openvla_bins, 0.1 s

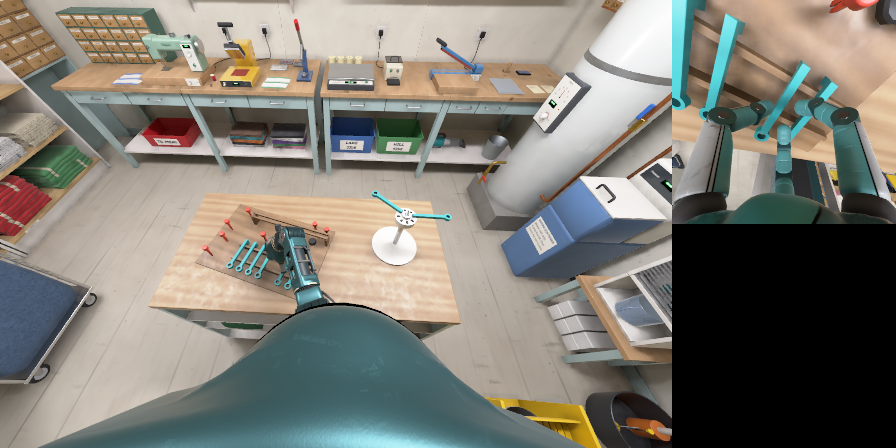R -202 155 891, 0 58 81, 94 27 -19, 30, tips 0 -23 153, 20 12 152, -20 11 152. Base. Head 3 55. Camera 1682, 0 -58 -82

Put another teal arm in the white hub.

129 130 131 128 128 128 51 128 128 128 128 128 128 128 128 128 128 128 128 128 128
